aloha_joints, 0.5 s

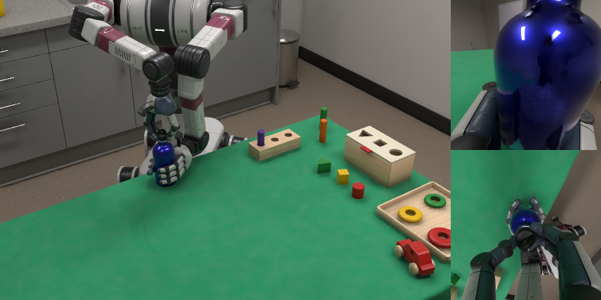R joints 111 -8 70 67 111 76 -1, 551 114 177, 0 0 -100, -34 -94 0, 23, tips 0 -21 144, 23 16 146, 0 20 146, -23 87 141. L joints 98 -10 4 104 -4 101 85, 598 109 54, 97 -24 -5, -24 -97 0, 24, tips 0 38 143, 23 -4 145, 0 -4 145, -23 -5 145. Torso joints 180. Camera 2053 674 1100, -83 -20 -53, -22 97 -2
[1.710, -0.175, 0.069, 1.814, -0.071, 1.771, 1.485, 0.19, 0.000, 0.038, 0.143, 0.023, -0.004, 0.145, 0.000, -0.004, 0.145, -0.023, -0.005, 0.145, 1.941, -0.133, 1.230, 1.168, 1.931, 1.331, -0.009, 0.18, 0.000, -0.021, 0.144, 0.023, 0.016, 0.146, 0.000, 0.020, 0.146, -0.023, 0.087, 0.141, 0.180]

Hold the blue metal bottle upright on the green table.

[1.710, -0.176, 0.069, 1.815, -0.068, 1.774, 1.482, 0.08, 0.000, 0.022, 0.142, 0.023, 0.011, 0.140, 0.000, 0.012, 0.138, -0.023, 0.009, 0.139, 1.986, -0.173, 1.133, 1.119, 2.044, 1.276, 1.066, 0.07, 0.000, 0.003, 0.134, 0.023, 0.001, 0.140, 0.000, -0.002, 0.137, -0.023, 0.087, 0.141, 0.180]
